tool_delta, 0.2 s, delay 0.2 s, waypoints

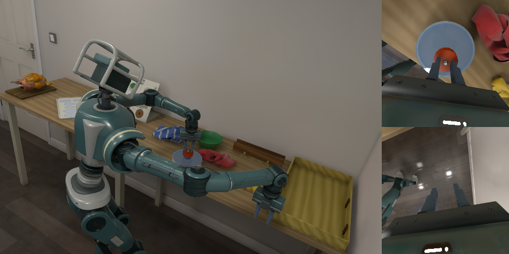R 383 790 818, -1 100 0, 84 0 -55, 40. L 92 832 1328, 1 100 0, 100 -1 1, 25. Base. Camera 941, 6 46 89, 99 -13 0

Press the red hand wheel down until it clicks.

R501501501500501499500 L500499525501500500500 B500500500
